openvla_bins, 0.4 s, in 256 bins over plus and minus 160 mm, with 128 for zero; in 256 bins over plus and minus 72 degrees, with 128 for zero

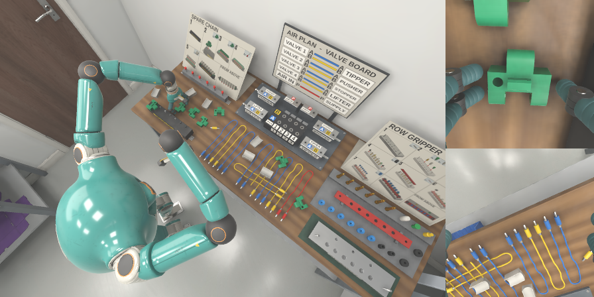R -141 62 862, 6 36 93, -47 -81 34, 126, tips 0 -75 146, 12 74 147, -12 74 147. L -241 -234 1206, 5 38 93, -64 73 -26, 68, tips 0 43 145, 12 -42 147, -12 -42 147. Base. Camera 1905, -6 -36 -93

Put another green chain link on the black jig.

128 128 128 128 128 128 255 128 128 128 128 128 128 128 128 128 128 129 129 128 128 128 117 128 124 128 128 132 128 128 132 128 128 128 128
